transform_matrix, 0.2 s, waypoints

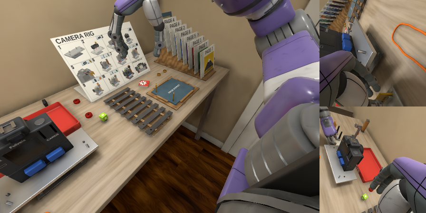R 388 -271 320, 0 0 -100, 76 65 0, 59, tips 15 9 124, 21 84 125, 4 84 125, -13 84 121. L 506 170 46, 52 0 -86, 0 100 0, 13, tips 15 -33 125, 24 -61 126, 6 -61 126, -10 -40 66. Base. Head -50 43. Camera 157 -64 435, 47 -56 -68, -77 -64 0
right matrix: -0.647 0.762 -0.001 0.388 0.762 0.647 -0.002 -0.271 -0.001 -0.001 -1.000 0.320; gripper: 0.059; thumb: 0.015 0.009 0.124; index: 0.021 0.084 0.125; middle: 0.004 0.084 0.125; ring: -0.013 0.084 0.121
left matrix: -0.856 0.005 0.517 0.506 0.006 1.000 0.001 0.170 -0.517 0.004 -0.856 0.046; gripper: 0.013; thumb: 0.015 -0.033 0.125; index: 0.024 -0.061 0.126; middle: 0.006 -0.061 0.126; ring: -0.010 -0.040 0.066
base: 0.000 0.000 0.000
head: -0.877 0.750

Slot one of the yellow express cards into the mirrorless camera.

right matrix: -0.647 0.762 -0.001 0.389 0.762 0.647 -0.002 -0.271 -0.001 -0.001 -1.000 0.320; thumb: 0.015 0.010 0.124; index: 0.021 0.083 0.125; middle: 0.004 0.083 0.125; ring: -0.013 0.083 0.121
left matrix: -0.856 0.005 0.517 0.506 0.006 1.000 0.001 0.170 -0.517 0.004 -0.856 0.037; index: 0.024 -0.061 0.125; middle: 0.006 -0.061 0.125
